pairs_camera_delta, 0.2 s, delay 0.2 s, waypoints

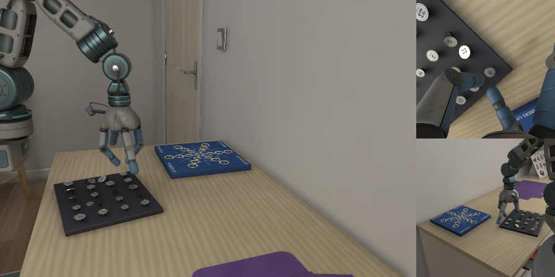R -245 60 909, -3 95 30, 88 -11 46, 13, tips 0 -16 157, 124 0 138, 0 16 158, -124 0 138. Base. Camera 403, 3 -96 -29

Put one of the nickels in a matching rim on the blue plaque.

position x=+0 y=+2 z=+3 rotation rx=+0.1 ry=+0.2 rz=-0.5 grip=+1 index index_x=-1 index_y=+0 index_z=+1 middle middle_x=+0 middle_y=+0 middle_z=+0 ring ring_x=+0 ring_y=+0 ring_z=+0 | base forward=+0 left=+0 turn_left=+0.0
